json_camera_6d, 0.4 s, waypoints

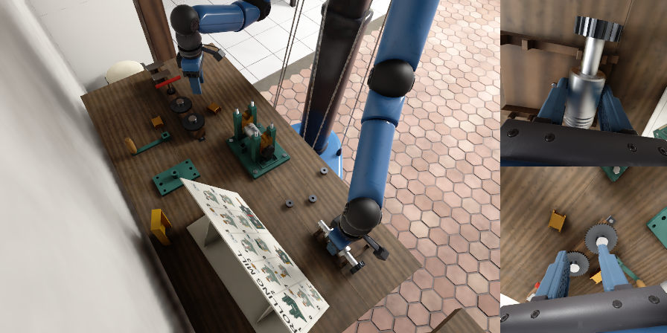R -170 -266 980, 1 53 85, -6 85 -53, 41. L 252 222 854, 1 53 85, -84 47 -28, 43. Base. Camera 880, -1 -53 -85
{"right": {"position": [-0.170, -0.266, 0.980], "rotation": [0.998, 0.047, -0.042, -0.062, 0.845, -0.531], "gripper": 0.041}, "left": {"position": [0.252, 0.222, 0.854], "rotation": [0.547, 0.706, -0.449, -0.837, 0.471, -0.279], "gripper": 0.043}, "base": [0.000, 0.000, 0.000]}

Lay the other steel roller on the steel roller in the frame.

{"right": {"position": [-0.169, -0.266, 0.980], "rotation": [0.998, 0.047, -0.042, -0.062, 0.845, -0.531], "gripper": 0.041}, "left": {"position": [0.252, 0.216, 0.845], "rotation": [0.556, 0.699, -0.450, -0.831, 0.477, -0.286], "gripper": 0.033}, "base": [0.000, 0.000, 0.000]}
